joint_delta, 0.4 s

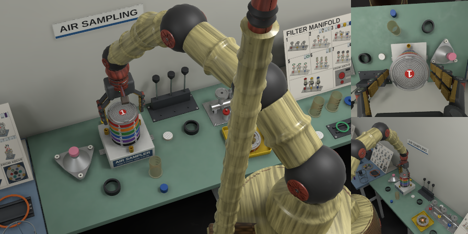R joints -43 53 22 66 0 38 24, 548 480 189, 0 0 -100, -33 94 0, 120. Torso joints 464. Base. Camera -508 321 1500, 62 -1 -78, -2 -100 1

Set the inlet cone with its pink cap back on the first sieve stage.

R500443494531503531498460 B500500500
